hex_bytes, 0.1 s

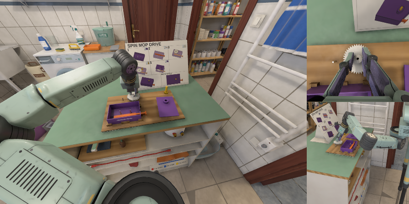R -119 366 482, -7 89 45, 99 0 15, 20. Camera 425, 0 68 74, 100 0 0

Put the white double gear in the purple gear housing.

8367EF762800800800FF5
